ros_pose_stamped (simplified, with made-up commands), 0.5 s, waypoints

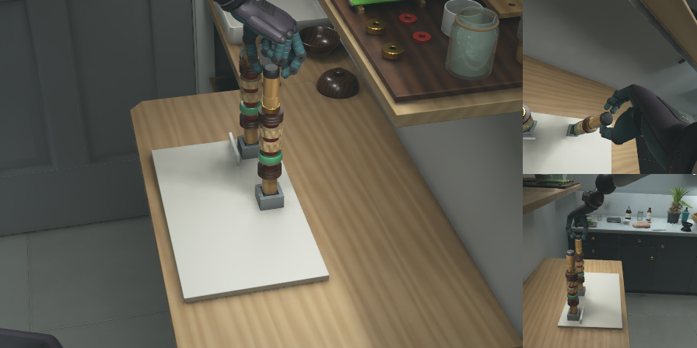R 648 148 307, 0 0 -100, 100 3 0, 32, tips 15 22 124, 24 69 125, 6 69 125, -10 42 59, -21 40 53. Base. Camera 815 -1091 1061, -12 78 -62, 99 15 1
pose: {position: {x: 0.6476, y: 0.1476, z: 0.3071}, orientation: {x: 0.698, y: 0.717, z: 0.000, w: 0.000}}
gripper: {position: 0.0320}
thumb: {thumb_x: 0.0146, thumb_y: 0.0223, thumb_z: 0.1244}
index: {index_x: 0.0240, index_y: 0.0693, index_z: 0.1255}
middle: {middle_x: 0.0058, middle_y: 0.0693, middle_z: 0.1254}
ring: {ring_x: -0.0100, ring_y: 0.0418, ring_z: 0.0587}
little: {little_x: -0.0212, little_y: 0.0398, little_z: 0.0529}
base: {forward: 0.0000, left: 0.0000, turn_left: 0.000}

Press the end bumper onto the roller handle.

pose: {position: {x: 0.6462, y: 0.1466, z: 0.3223}, orientation: {x: 0.698, y: 0.717, z: 0.000, w: 0.000}}
gripper: {position: 0.0321}
thumb: {thumb_x: 0.0145, thumb_y: 0.0231, thumb_z: 0.1243}
index: {index_x: 0.0240, index_y: 0.0703, index_z: 0.1254}
middle: {middle_x: 0.0058, middle_y: 0.0700, middle_z: 0.1253}
ring: {ring_x: -0.0099, ring_y: 0.0404, ring_z: 0.0650}
little: {little_x: -0.0208, little_y: 0.0390, little_z: 0.0578}
base: {forward: -0.0001, left: 0.0001, turn_left: 0.000}
